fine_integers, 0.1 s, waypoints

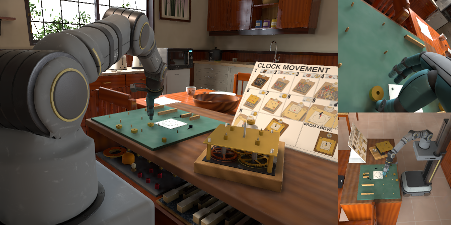R 558 401 57, 0 0 -100, 59 81 0, 40, tips 13 13 104, 20 66 105, 6 66 105. Base. Camera -28 -344 323, 65 71 -26, 74 -67 1
55765,40100,5676,9739,29854,11,4014,1285,1295,10447,2019,6557,10493,560,6582,10506,0,0,0

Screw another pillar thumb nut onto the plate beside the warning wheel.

55820,40247,4733,9736,29850,25,3999,1310,1310,10439,2015,6563,10490,556,6588,10502,-26,97,9
